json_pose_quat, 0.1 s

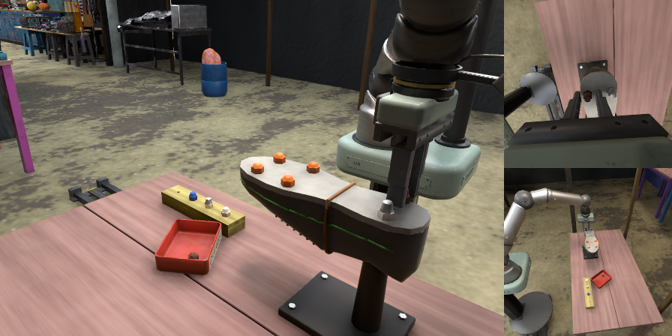R 603 242 217, 0 0 -100, 100 -6 0, 27. Base. Camera 1050 372 430, -71 -59 -40, -64 77 2
{"arm": {"position": [0.603, 0.242, 0.217], "rotation": [0.001, 0.727, 0.687, 0.003], "gripper": 0.027}, "base": [0.000, 0.000, 0.000]}

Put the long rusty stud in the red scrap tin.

{"arm": {"rotation": [0.001, 0.737, 0.676, 0.003]}}
